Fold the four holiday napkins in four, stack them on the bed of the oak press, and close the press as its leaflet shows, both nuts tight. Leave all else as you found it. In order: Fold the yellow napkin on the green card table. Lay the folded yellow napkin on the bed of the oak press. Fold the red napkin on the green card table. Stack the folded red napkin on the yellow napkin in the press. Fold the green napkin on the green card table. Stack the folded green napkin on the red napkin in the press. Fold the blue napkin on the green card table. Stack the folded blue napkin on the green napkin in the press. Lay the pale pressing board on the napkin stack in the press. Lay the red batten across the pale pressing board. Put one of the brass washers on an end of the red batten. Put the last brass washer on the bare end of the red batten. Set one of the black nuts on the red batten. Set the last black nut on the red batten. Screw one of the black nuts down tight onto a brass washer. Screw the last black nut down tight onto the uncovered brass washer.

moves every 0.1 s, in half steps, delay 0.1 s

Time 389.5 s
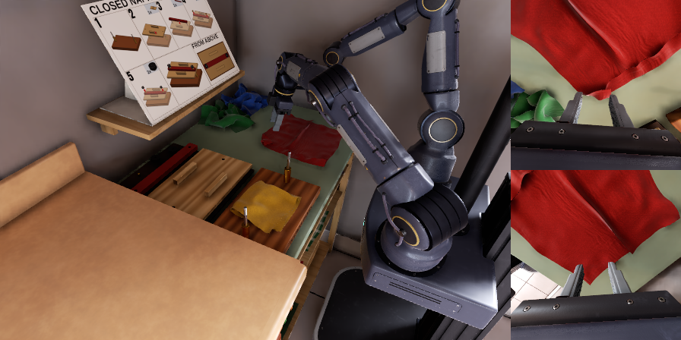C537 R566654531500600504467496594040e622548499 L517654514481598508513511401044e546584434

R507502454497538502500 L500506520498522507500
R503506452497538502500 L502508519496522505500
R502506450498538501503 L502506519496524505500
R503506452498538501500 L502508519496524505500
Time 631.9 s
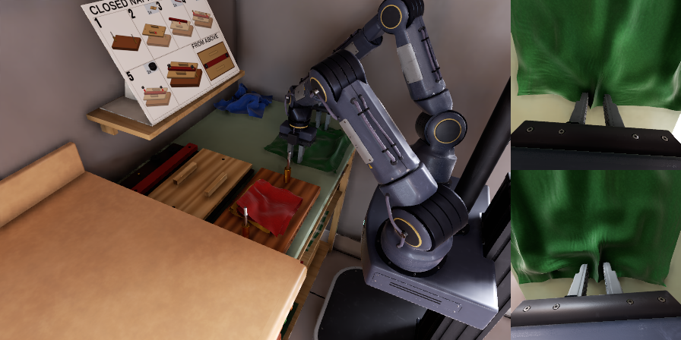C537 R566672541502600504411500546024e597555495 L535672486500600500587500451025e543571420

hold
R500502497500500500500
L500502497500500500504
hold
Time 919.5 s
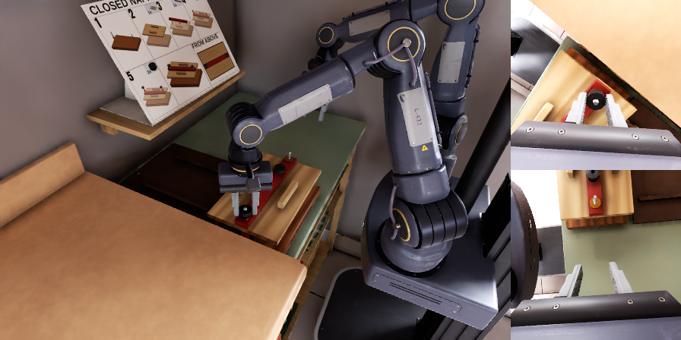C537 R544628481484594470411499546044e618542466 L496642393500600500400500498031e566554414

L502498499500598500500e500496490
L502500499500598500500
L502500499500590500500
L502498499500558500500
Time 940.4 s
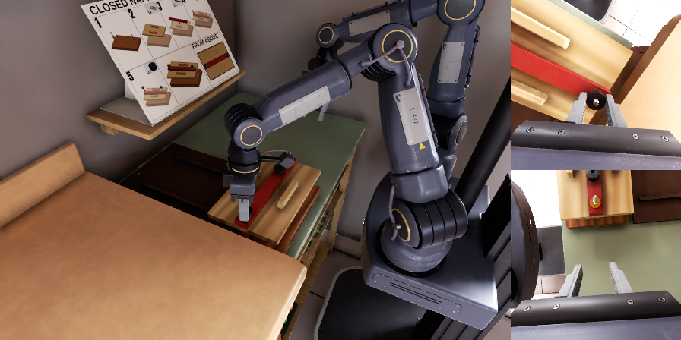C537 R544628481484594470411500546044e618542466 L496643393500600500490500400030e565557419

hold
L503498500500502500500
hold
L502498499500502500500
L502498499500508500500
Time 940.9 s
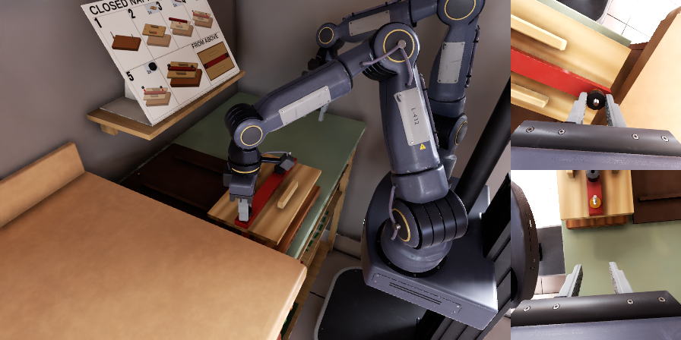C537 R544628481484594470411500546044e618542466 L496643393500600500486500401029e565557418

L502498499500516500500
L502498499500512500505
hold
hold
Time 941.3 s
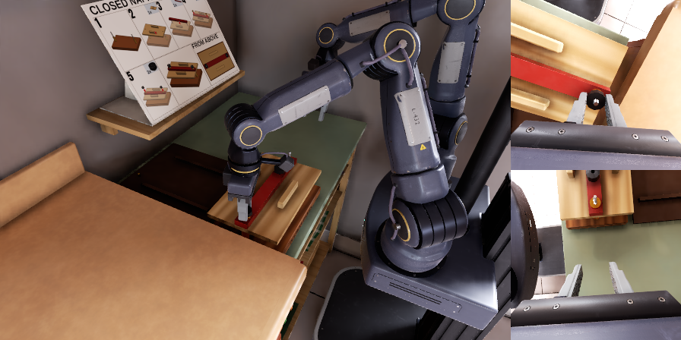C537 R544628481484594470411500546044e618542466 L496643393500600500480500402029e565556417

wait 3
L502498499500502500490
L502498499500504500500
L502498499500508500500
L502498499500512500500
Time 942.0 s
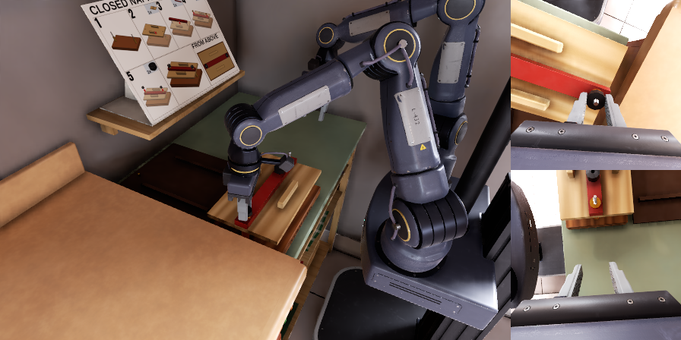C537 R544628481484594470411500546044e618542466 L496643393500600500479500402029e565556417

L502498499500510500500
hold
hold
L502498499498510501500
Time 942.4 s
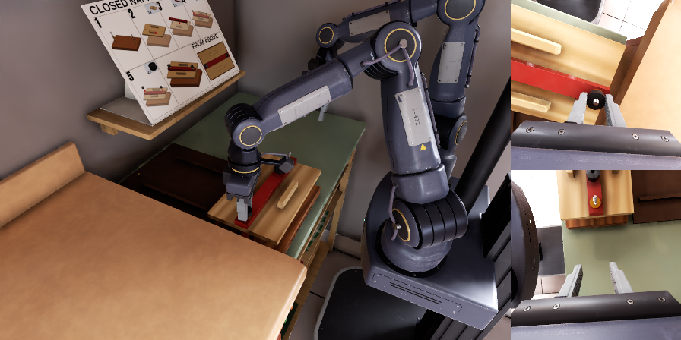C537 R544628481484594470411500546044e618542466 L496643393500600500475500403029e565556416

L502498499498514501500
hold
hold
L502498499500510500500
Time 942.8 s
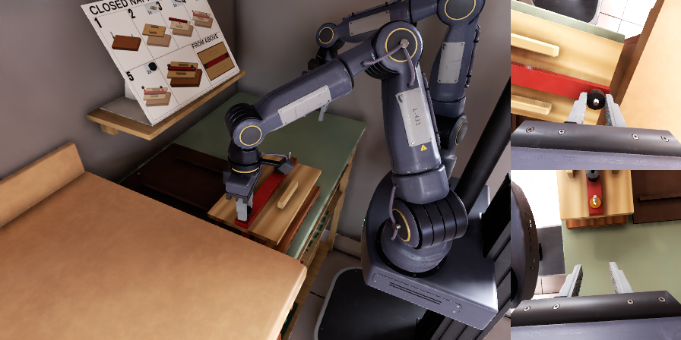C537 R544628481484594470411500546044e618542466 L496643393500600500471500404029e565555415

L502498499500514500500
hold
hold
L502498499500510500500
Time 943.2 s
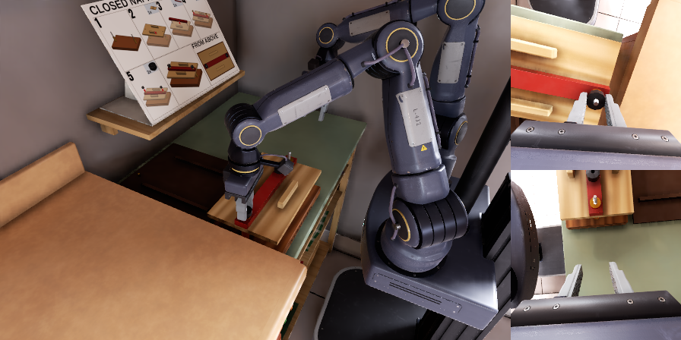C537 R544628481484594470411500546044e618542466 L496643393500600500466500406029e565555415

L502498499500516500500
hold
hold
L502498499500512500500e501504507
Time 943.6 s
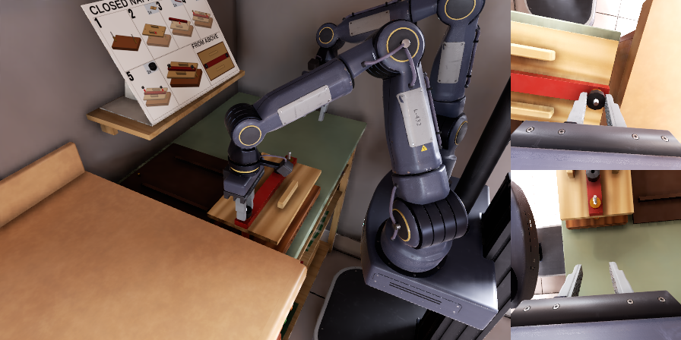C537 R544628481484594470411500546044e618542466 L496643393500600500461500408029e565554414

L502498499500518500500
L502498499500516500500e501502504
hold
hold
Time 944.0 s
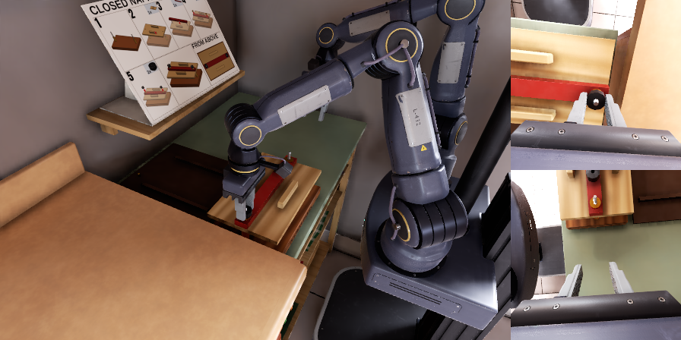C537 R544628481484594470411500546044e618542466 L496643393500600500455500411029e565555415

L502498499500514500500
L502498499500520500500
hold
hold
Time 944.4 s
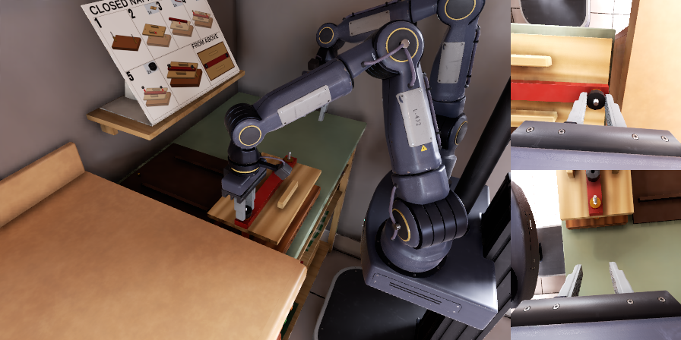C537 R544628481484594470411499546044e618542466 L496643393500600500450500414029e565555414

L502498499498514501500e501500502
L502498499498520501500e502500503
L502498499500518500500
hold
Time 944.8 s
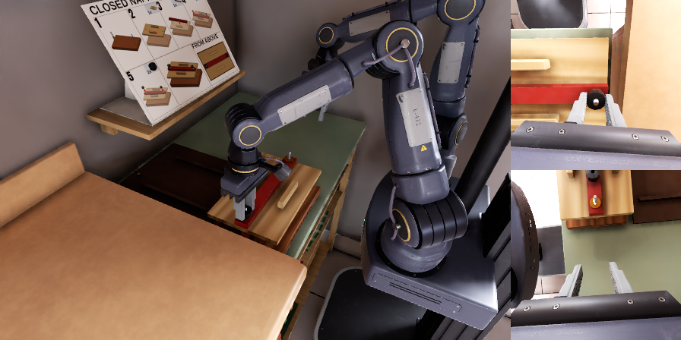C537 R544628481484594470411500546044e618542466 L496643393500600500444500417029e565555415

hold
L502498499500514500500
L502498499500520500500
hold
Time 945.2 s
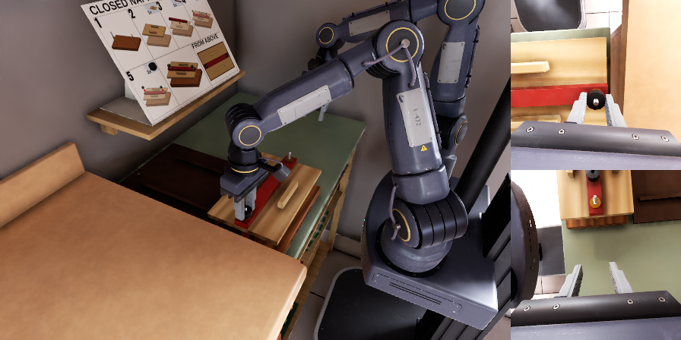C537 R544628481484594470411500546044e618542466 L496643393500600500441500419029e565554414

hold
L502498499500516500500e502502503
L502498499500522500500
L502498499498518501500e500500503
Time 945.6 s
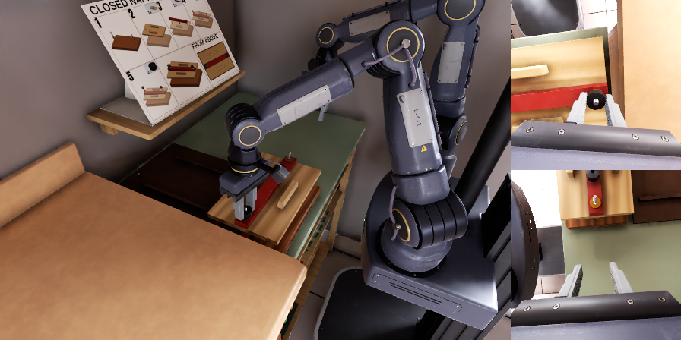C537 R544628481484594470411500546044e618542466 L496643393500600500435500424030e565554414

hold
hold
hold
L502498499501504502520
hold
